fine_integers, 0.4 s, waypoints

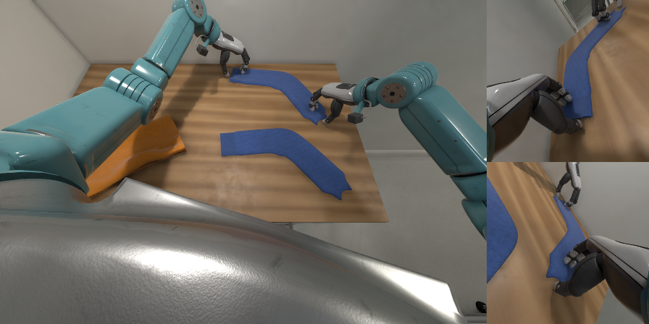R 560 -113 866, 3 4 -100, 71 70 5, 44, tips 15 16 124, 21 75 125, 4 76 125. L 667 211 866, 2 -3 -100, -60 80 -4, 44, tips 14 -17 124, 21 -76 125, 4 -77 125. Base. Camera 145 17 1285, 39 12 -91, 30 -96 0
55982,-11340,86594,12001,28861,712,4410,1478,1639,12428,2118,7488,12509,428,7611,12511,66688,21131,86573,-9990,29651,-542,4438,1445,-1673,12441,2111,-7559,12489,370,-7662,12489,0,0,0

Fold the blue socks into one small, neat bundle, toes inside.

56037,-11367,86053,12021,28870,759,4004,1532,1938,12431,2065,7444,12542,429,7475,12562,66807,21078,86135,-9987,29645,-703,1020,1616,-3677,12126,2092,-6285,12335,445,-6661,12383,6,1,-1
